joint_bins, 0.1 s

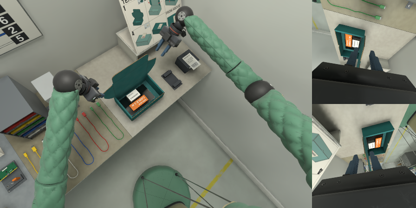R joints 45 30 -39 72 81 -93 -83, 880 -218 235, -18 54 -82, -95 -31 0, 34. L joints 26 27 -26 105 51 -96 -36, 754 163 245, 12 -35 -93, 95 31 0, 34. Torso joints 944. Base. Camera 411 127 956, 25 -25 -93, -40 -91 14

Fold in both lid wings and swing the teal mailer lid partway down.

126 126 127 127 127 130 128 70 127 127 126 125 126 131 127 70 128 128 128 128
